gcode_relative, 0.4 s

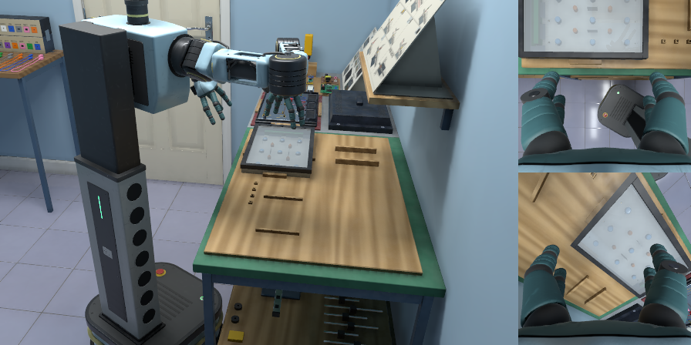R 331 -339 204, 0 0 -100, 26 97 0, 112, tips 19 -66 131, 19 67 131, -19 66 131, -19 -66 131. L 283 -109 180, 25 -44 -86, -86 -50 0, 112, tips 19 66 131, 19 -66 131, -19 -67 131, -19 66 131. Base. Camera -873 -1151 777, 70 53 -47, 61 -79 2

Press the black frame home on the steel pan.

M2
